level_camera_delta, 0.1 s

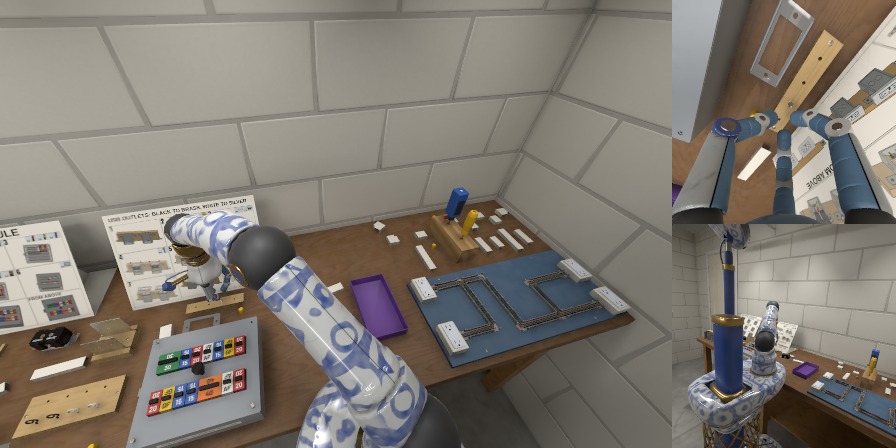R -351 662 434, 1 100 -1, -26 1 97, 18, tips 0 -17 147, 14 8 146, -14 9 147. Base. Camera 1624, 0 67 74, 100 0 0

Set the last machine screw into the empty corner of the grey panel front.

R494523509501500501501t500501499i500499500m500500500
